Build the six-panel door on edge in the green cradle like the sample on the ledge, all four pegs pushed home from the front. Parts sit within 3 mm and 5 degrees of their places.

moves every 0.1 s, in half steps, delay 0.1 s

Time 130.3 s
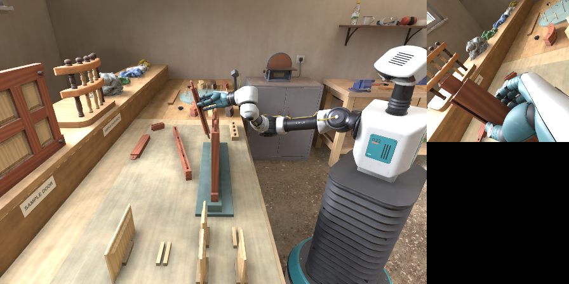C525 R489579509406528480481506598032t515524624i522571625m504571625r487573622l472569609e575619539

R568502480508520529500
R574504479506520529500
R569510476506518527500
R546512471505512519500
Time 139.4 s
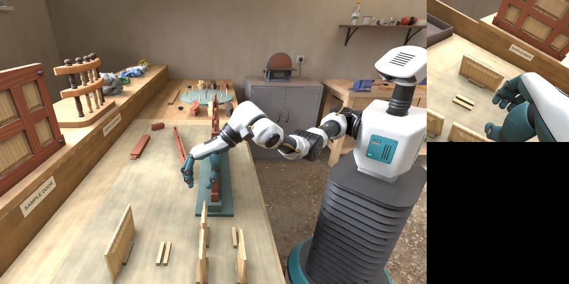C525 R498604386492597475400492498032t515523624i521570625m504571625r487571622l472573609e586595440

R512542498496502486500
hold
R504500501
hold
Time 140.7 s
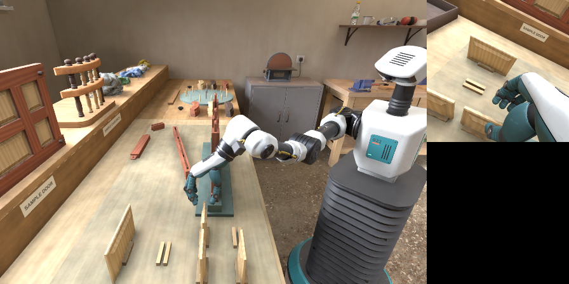C525 R499612385500596473400500499032t515523624i521570625m504571625r487571622l472573609e585597441

R507516493
R510538486
R510552484
R506550485t500504501i500497500m500496500r500496500l500496500
R504544487t500505500m500498500
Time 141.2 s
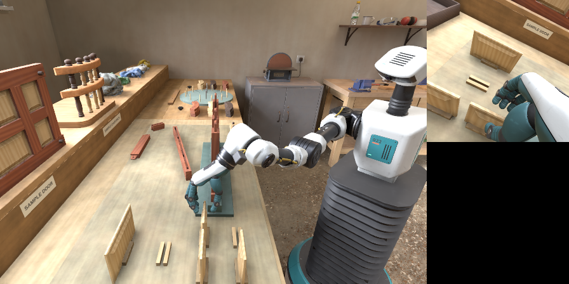C525 R500620382500596473400500499032t515523624i521570625m504570625r487571622l472573609e587603440

R504536489t500503500i500497500m500497500
R503518495t500507498i500496499m500497499
Rt499500500i500499500m500499500
Rt500507498i500497499m500498499
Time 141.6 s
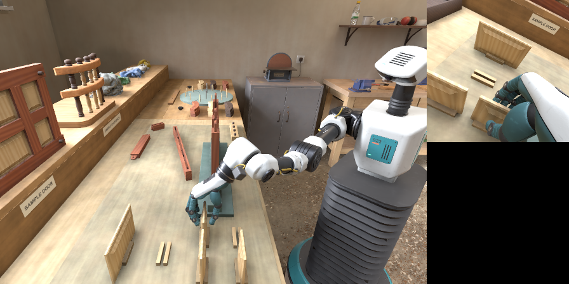C525 R500627380500596473400500499022t515529623i521566625m504566625r487567622l472570609e587605440

R504496501t500501501i500497500m500496500r500494500l500495500
hold
Rt500500502i500498501m500496501r500494500l500495500
Rt500502501i500497501m500496501r500494500l500495500
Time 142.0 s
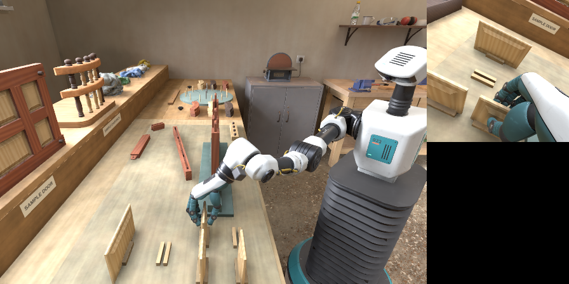C525 R500627380500596473400500499017t515531624i521563625m504563625r487563622l472566609e587605440

Rt500504500i500496500m500495500r500494500l500495500
Ri500495500m500494500r500496499l500495500
Rt500501500i500494500m500499500r500500499l500495500
Rt500501499m500500499l500495500
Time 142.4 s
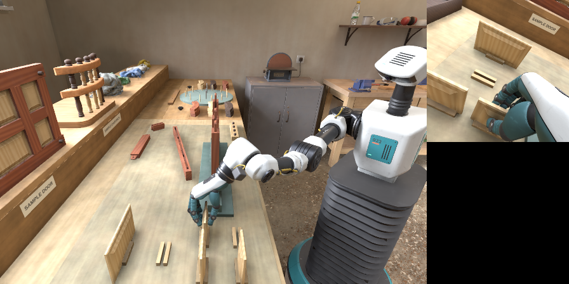C525 R500626380500596473400500499013t515531625i521560625m504559626r487559623l472560609e587605440

Rt500508498i500498499m500497499r501498499l500496500
Rt501518495i499495497m500494498
Rt502526491i499491495m500493497
Rt503526490i499489495m500492496r500497499
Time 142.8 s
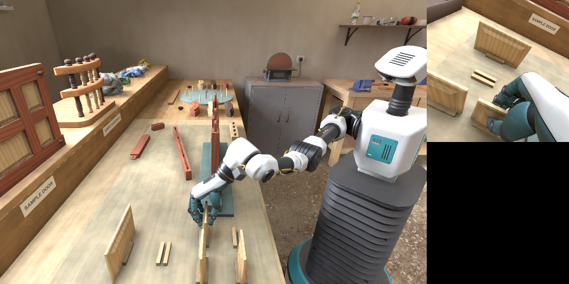C525 R500627380500596473400500499012t515532625i521558625m504559626r488559622l472555609e587605440

Rt503525491i500488496l500499500
R504492501498494502500t503524491
R504486501499488504500r501496499
R504476501
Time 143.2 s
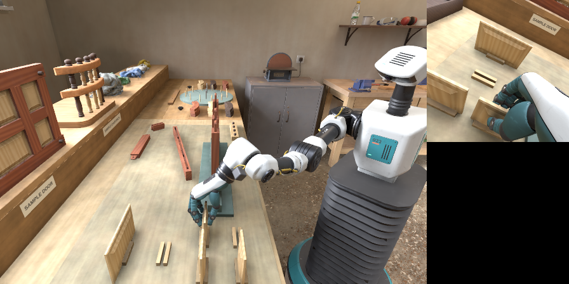C525 R500626380500596473400499497011t515533625i521559625m503559626r487559622l472555609e587605440

R504468501
R504462501
R504460501
R504464501t500523491i499486494
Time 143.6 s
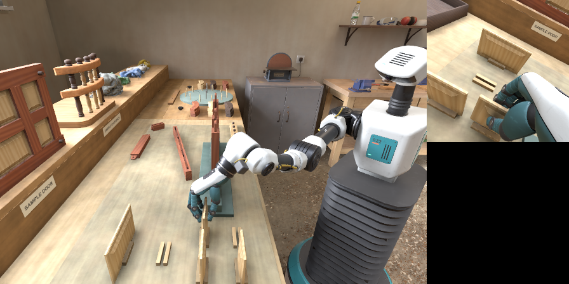C525 R500621380500596472400498494010t516533625i522559626m503558625r488557622l472554609e586602440

R504472501
R504484501
hold
hold
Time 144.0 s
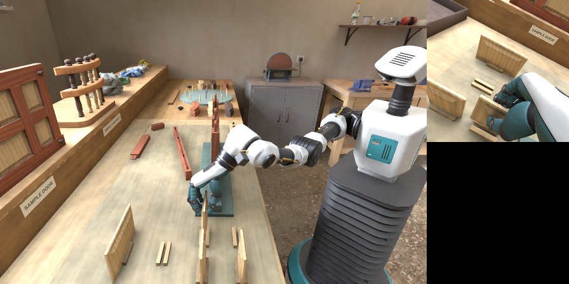C525 R500616380500596472400498494010t516533625i522559625m503558625r488557622l472554609e586599440

R501466508503496508500
R496434517508494513500
R491402524511492519500
R490394530511492521500
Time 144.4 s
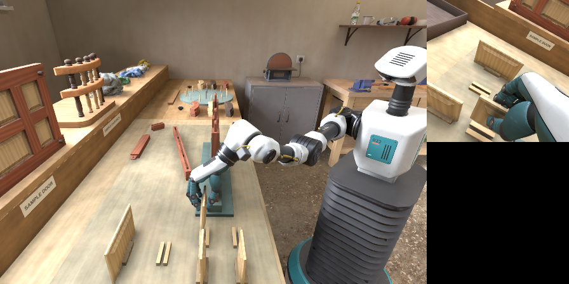C525 R499611382496597474401494491010t516533625i522559625m503558625r488558622l472554609e586597440

R486392541509490521500
R479402550506488515500
R471412563503488510500
R465426574498488502500
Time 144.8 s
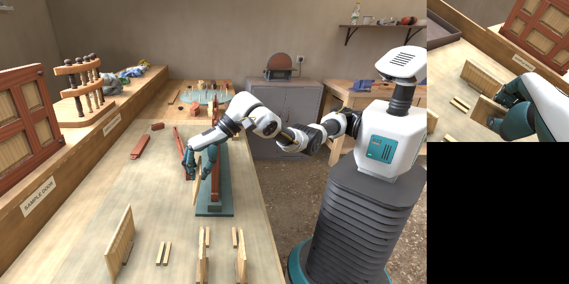C525 R495590390485597480403482484010t516533625i522559625m503558625r488558622l472554609e584588442

R454448586492488499500
R447466591485488496500t499523491i498487495m501491496r500497499
R448486587483490496500
R458492571483492496500
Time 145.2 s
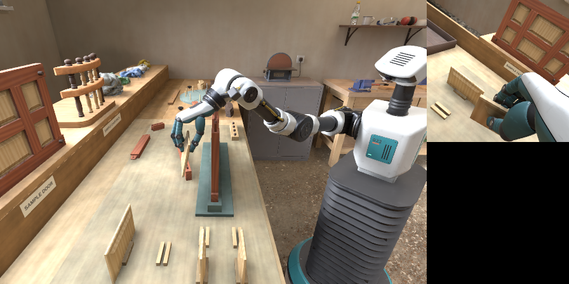C525 R485579406487596474405481476010t516533625i521559625m503558625r488557622l472554609e577580452

R478496542
R496494515496498501500
hold
hold
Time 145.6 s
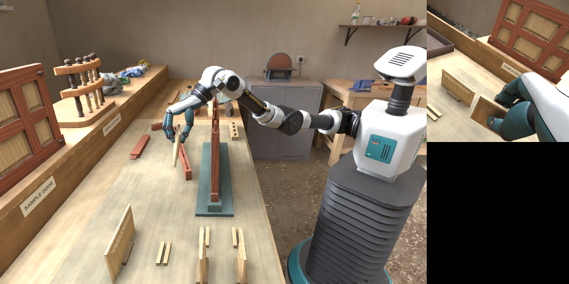C525 R478579415490594466406480474010t516533624i520559625m504558625r488557621l472554609e572579460

hold
hold
hold
R506498501t498523491
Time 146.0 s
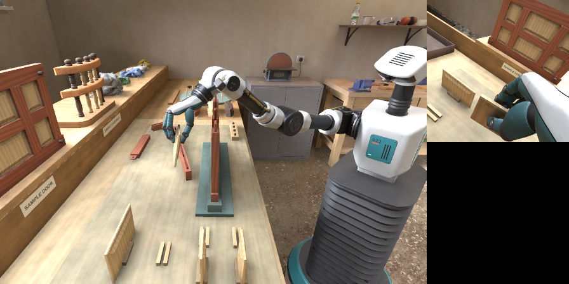C525 R478579415490594467405480474010t516533624i520559625m504558625r488557621l472554609e572579460

hold
R506498501
hold
hold
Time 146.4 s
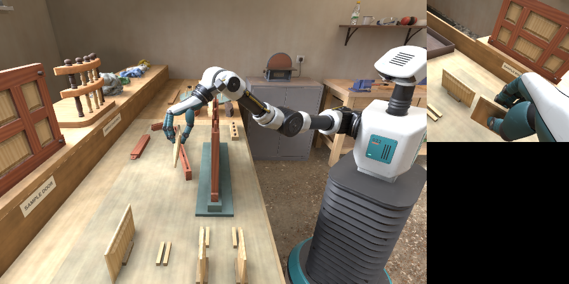C525 R479579415490594467405480474010t515533624i520559625m504558625r488557621l472554609e572580459

hold
B499499499
B494495497
B488490494
B481484490
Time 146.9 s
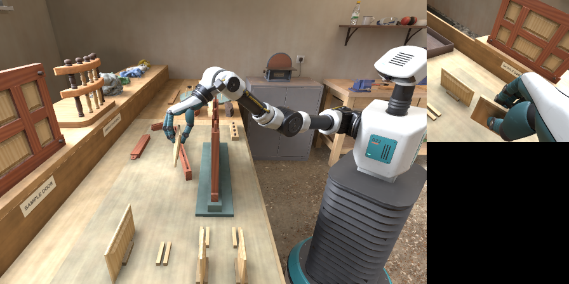C525 R478579419490594467405481475010t515533624i520559625m504558625r488557621l472554609e572580464

B475480486
B468475483
B464472481
B461469480
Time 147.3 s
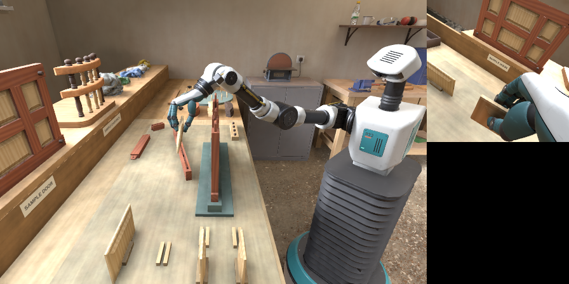C525 R478579446488594467404480479010t515533624i520559625m504558625r488557621l472554609e574580485

Rt498522492 B460468479
B458466477
B457466477
B458467478
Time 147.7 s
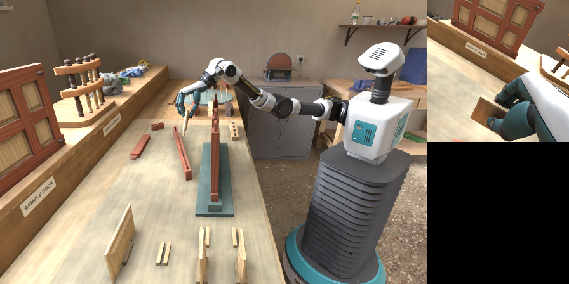C525 R479579481486594468403480485010t515533625i520559625m504558625r488557621l472554609e578580514

B461470480
B465472481
B468475483
B473479486
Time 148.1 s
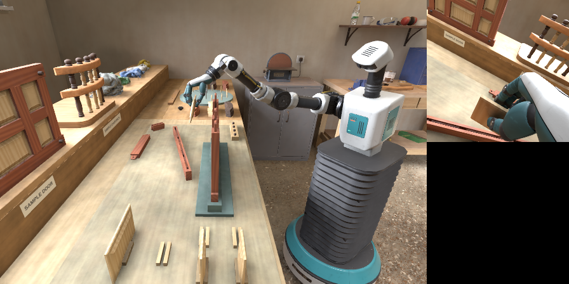C525 R483579512484594469402480491010t515533625i520559625m504558625r488557621l472554609e583580539

B479483489
B485488492
B493494496
hold
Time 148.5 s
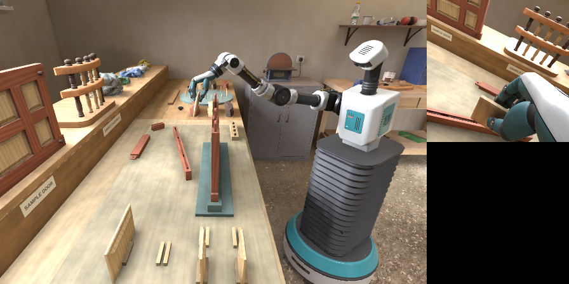C525 R485579526483594469402480493010t515533625i520559625m504558625r488557621l472554609e585580550

hold
hold
hold
hold
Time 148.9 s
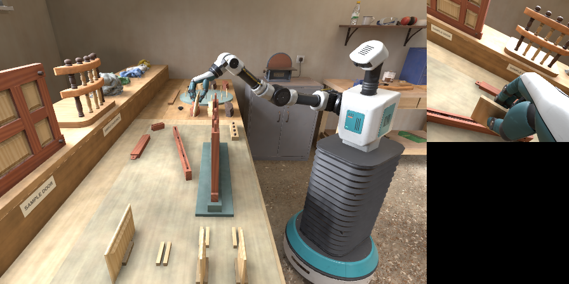C525 R485579525483594470402480493010t515533625i520559625m504558625r488557621l472554609e585580550

hold
hold
hold
hold
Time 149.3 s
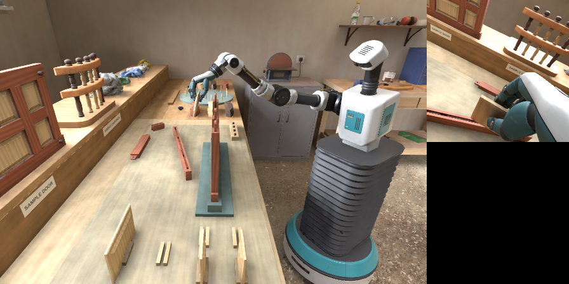C525 R485579525483594469402480493010t515533625i520559625m504558625r488557621l472554609e585580550

hold
R521514495501500496500
R537534488504500489500
R550556480506498485500
